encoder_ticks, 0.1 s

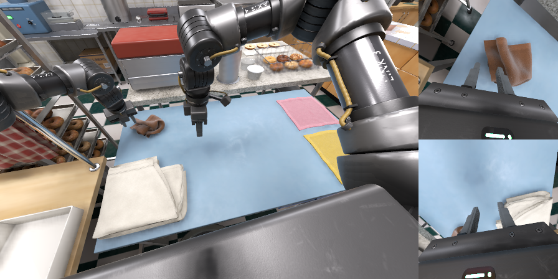R joints 118 11 -108 107 -68 22 105, 474 -69 1043, 0 3 -100, -99 14 0, 41. L joints 100 20 -115 71 -65 -2 -19, 695 240 937, 31 8 -95, 32 -95 3, 36. Torso joints 733. Base. Head -14 52. Camera 123 -18 1422, 60 -15 -78, -25 -97 0
3387,2174,818,3270,1273,2299,3242,41,3184,2274,740,2859,1312,2028,1837,36,733,0,0,2048,1885,2636

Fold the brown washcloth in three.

3387,2174,818,3269,1273,2299,3241,41,3161,2257,745,2808,1306,2003,1909,36,733,0,0,2048,1885,2636
